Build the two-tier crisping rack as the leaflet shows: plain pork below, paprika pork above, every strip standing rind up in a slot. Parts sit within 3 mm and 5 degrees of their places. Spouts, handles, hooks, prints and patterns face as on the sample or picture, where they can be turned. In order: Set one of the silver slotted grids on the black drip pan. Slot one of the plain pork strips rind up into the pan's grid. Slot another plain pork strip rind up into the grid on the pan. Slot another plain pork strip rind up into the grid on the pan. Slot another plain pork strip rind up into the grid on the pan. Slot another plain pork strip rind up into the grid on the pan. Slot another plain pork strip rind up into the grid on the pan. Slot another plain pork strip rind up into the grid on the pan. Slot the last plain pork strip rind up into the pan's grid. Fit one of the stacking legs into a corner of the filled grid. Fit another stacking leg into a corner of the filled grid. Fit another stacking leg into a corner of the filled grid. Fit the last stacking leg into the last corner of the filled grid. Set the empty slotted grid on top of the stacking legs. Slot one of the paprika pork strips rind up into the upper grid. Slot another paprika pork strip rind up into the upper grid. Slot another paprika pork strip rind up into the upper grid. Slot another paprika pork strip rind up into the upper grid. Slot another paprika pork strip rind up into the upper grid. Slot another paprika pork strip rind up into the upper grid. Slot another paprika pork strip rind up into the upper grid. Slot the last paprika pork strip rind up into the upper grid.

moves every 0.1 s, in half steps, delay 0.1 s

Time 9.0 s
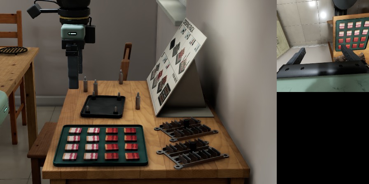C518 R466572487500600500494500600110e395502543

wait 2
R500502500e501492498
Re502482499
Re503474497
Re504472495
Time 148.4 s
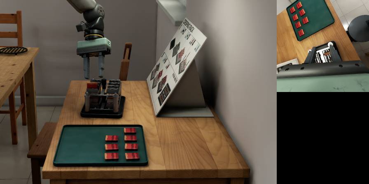C518 R464606607505587450407522529040e399499605

R515506456523522478500
R516508451523522479500
R517510449523522479500
R518512447521522477500
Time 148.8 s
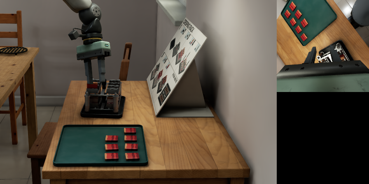C518 R467608597512593465418530549040e396494597

R516516444521522479500
R516518444521522479500
R519518443521522479500
R519520443521524479500
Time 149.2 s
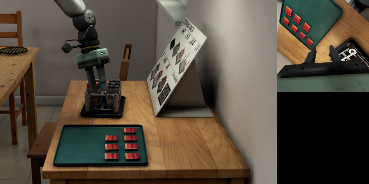C518 R471612584523594477434533567040e394491590

R519522443519524476500
R516522444519522476500
R515524448521522479500
R516526446521522479500
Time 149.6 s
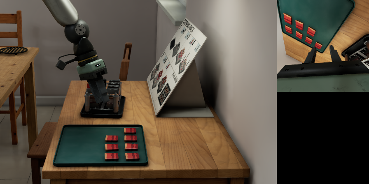C518 R474616572536592486453531583040e396492584

R516526453521522477500
R515526456521522477500
R514526460521520477500
R511528464523520478500
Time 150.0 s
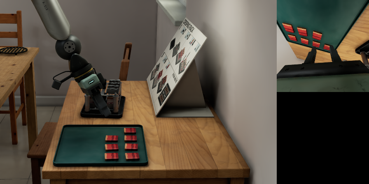C518 R478623561550586493473523593040e401495576

R509528469523520478500
R509528476521520477500
R507526483521518479500e526528474
R503522488520516483500e523526478
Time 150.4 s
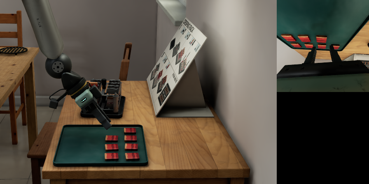C518 R480629555564577498491510599040e406500566

R500516494514512487500e518520482
R501510498509508490500
R501506498
R500502500502502499500
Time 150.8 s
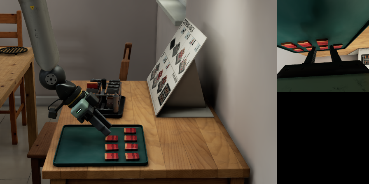C518 R480632554571571500500500600040e410505562

hold
hold
R502510501
R502520501500498500500
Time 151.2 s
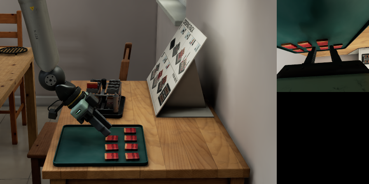C518 R480632554571571500500500600040e410505561

R500520500
R500516500
R500512500
R500508500
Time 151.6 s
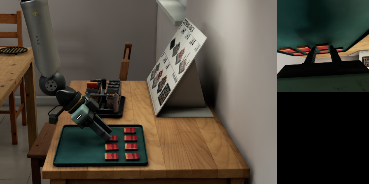C518 R480636554571571501499500600040e413508561

R500504500
hold
hold
R500500500500500500497
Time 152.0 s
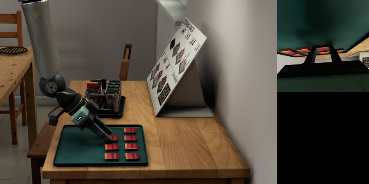C518 R480637554571571501500500600040e414509561

R500500500500500500496
hold
R500500500500500500497
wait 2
R500500500500500500496
R500500500500500500509
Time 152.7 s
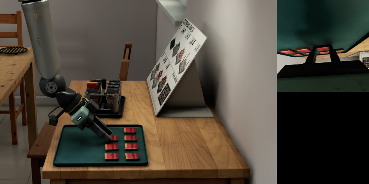C518 R480637554571571501500500600036e414509561

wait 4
R500488500495498503500
R499478502492494506500
R498472506486488513500
R500468508480484517500
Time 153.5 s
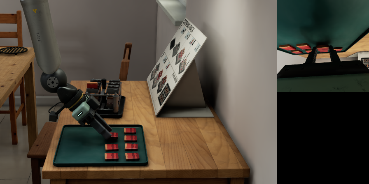C518 R480634554568573500496504600036e412507562

R499466516479482521500
R498466522479480523500
R498466529477480522500
R499466533477480522500
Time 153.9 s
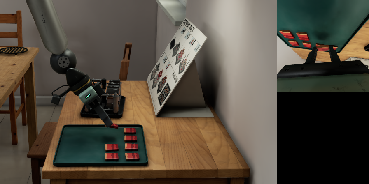C518 R480626558556583496480518596036e406499569

R499468539477480522500
R500468542479478521500
R499470546479478521500
R499472548479480521500
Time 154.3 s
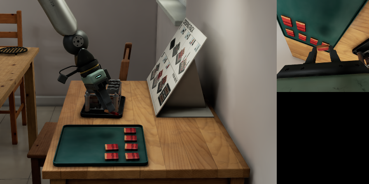C518 R480619567542590490460529587036e401495577

R500472552479478521500
R499474554479478521500
R499476554479478521500
R498478556477478521500
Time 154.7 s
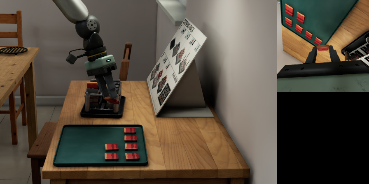C518 R480613579530594481442534574036e399494584

R498480556477478521500
R498482556479478521500
R499484554479478521500
R500486552479478521500
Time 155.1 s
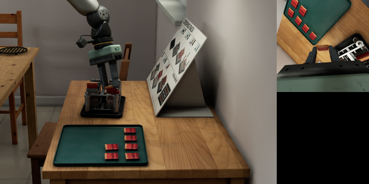C518 R479608591519593469425534556036e400496591

R500488552479478521500
R499492548479478521500
R499494546477478521500
R500496544477480521500
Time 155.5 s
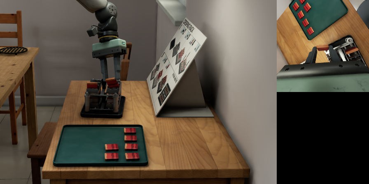C518 R479606602510590457411528537036e404501598

R499500539477480521500
R499504533477480522500
R498506529479482523500
R500510523479482521500
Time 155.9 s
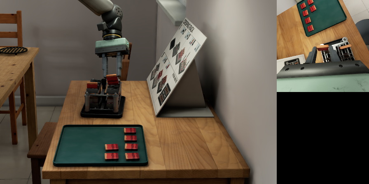C518 R479606610504583444404518521036e409509607

R500512515479482521500
R500512508480484519500
R501510504486488513500
R499508502491494508500
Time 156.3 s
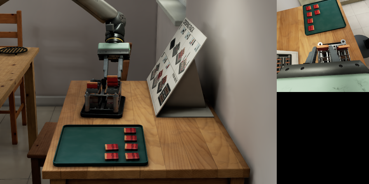C518 R479608613499574432400504506036e413518613

R500504500496496505500
hold
R500500500500500500500
hold
hold
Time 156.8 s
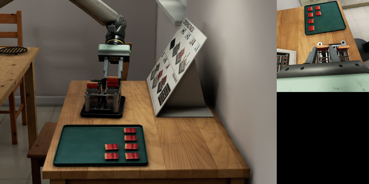C518 R479609614498571429400500502036e414521615

R500504500500502500500
R500508500
R500514500
R500518500
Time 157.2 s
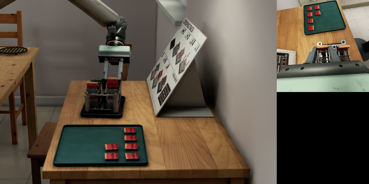C518 R479611614498571429400500503036e414522615

R500518500
R500516500500500500510
R500510500500500500504
hold
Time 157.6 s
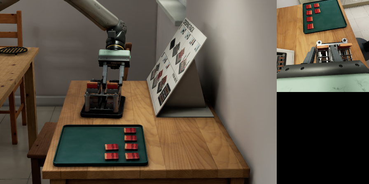C518 R479614613498571429400500503046e415524616

hold
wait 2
R500480500
R500462500501502498500
R499464498509506490500
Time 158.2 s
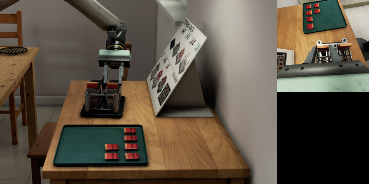C518 R479613614498571429400500503040e415523616

R500478492518512480500
R501486484521514477500
R500492477523516478500
R501496469524516476500
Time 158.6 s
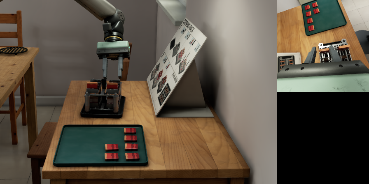C518 R479607612502578438401512511040e411514611

R501496461524516476500
R501500454523516478500
R502504449523518478500
R502506442521518477500
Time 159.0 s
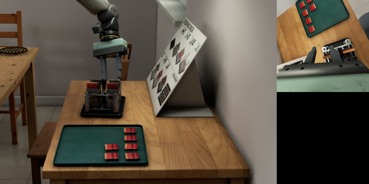C518 R479606603510587452407526527040e405503602

R503508438521518477500
R502510436521518477500
R503512432521520477500
R502514430521520477500
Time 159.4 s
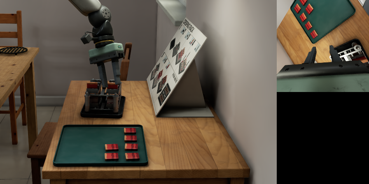C518 R480608590521591464418536545040e401497593

R502518428521520477500
R502520428521520477500
R502520428523520478500
R502522430523518478500
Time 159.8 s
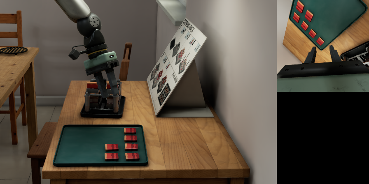C518 R480612574532591475434541563040e398493586

R504522430523518479500
R502524434523518479500
R502526434525518480500
R501526440526518481500
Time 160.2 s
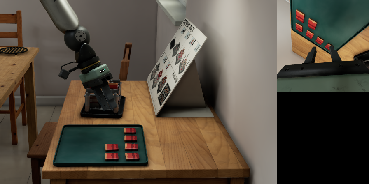C518 R481616560543589484448538577040e400494576

R502526444526518481500
R502528451526518481500
R502528457528516483500
R502528463528516483500
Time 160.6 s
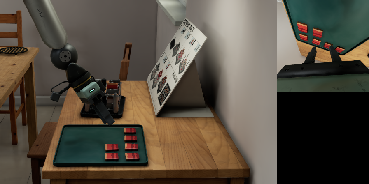C518 R481623546556583496468527591040e402498559

R501526469528516483500
R500526479527514485500e503530438
R500522485524514488500e504528449
R502516494519510491500e502522463
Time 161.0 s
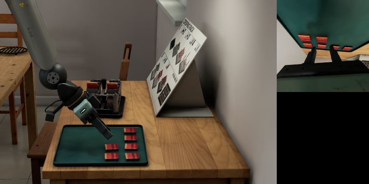C518 R481629539566575505482510598040e403504543

R501510498512506493500e501516475
R500506500e501508488
hold
R500500500500500500500
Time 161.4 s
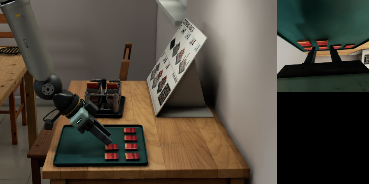C518 R481632538570571509487500599040e403508537

hold
R500502500
R500510500
R500520500
R500520500
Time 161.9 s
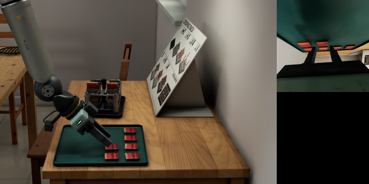C518 R481633538570571509487500599040e404509537

R500516500
R500512500
R502508501
hold
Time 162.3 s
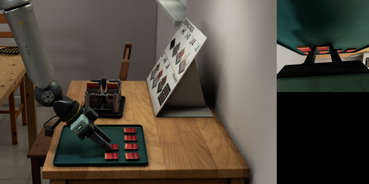C518 R481637538570571509487500599040e406511536

hold
R498500499500500500497
R500500500500500500496
R500500500
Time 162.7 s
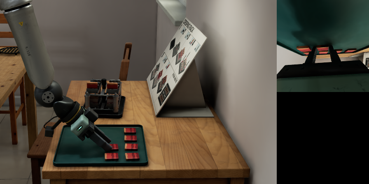C518 R481637538570571509487500599037e406512536

R500500500500500500497
hold
hold
R500500500500500500496
R500500500500500500509
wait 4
R499490502497498503500
R498478501492496506500
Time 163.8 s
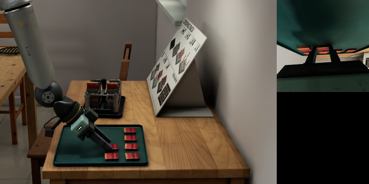C518 R481637538570571509487501599036e406512536

R496470507486490513500
R492466514480488517500
R489464524477486521500
R484462533475484522500
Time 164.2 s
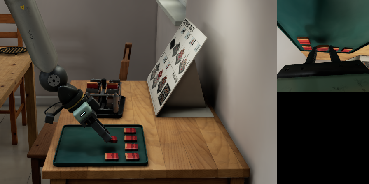C518 R480631540563577506480509598036e403505542

R480462540475484522500
R478462548477484522500
R478462556477482522500
R476462562477482522500
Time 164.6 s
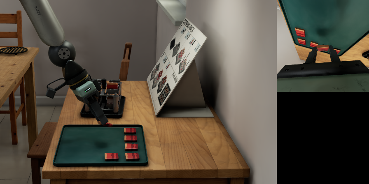C518 R475621550547588496464523590036e398495556

R474462569479482521500
R472464573479480521500
R474466576479480521500
R476468583479480521500
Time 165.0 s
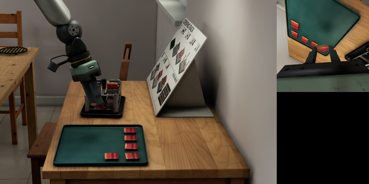C518 R470613566534593487447530579036e393489569

R477470585479480521500
R480472584479478521500e498500529
R484474585479478521500
R484478585479478521500
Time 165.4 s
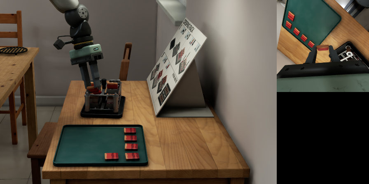C518 R465606584521595476430532564036e390488577

R486480585479478521500
R489484582480480519500
R493488581480478519500
R494492579479478521500
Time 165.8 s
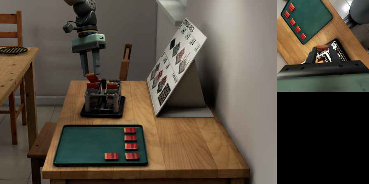C518 R462602603511593464416528546036e394491586

R495496574479480521500
R498500566478480519500
R499506560478480519500
R501510554477480521500
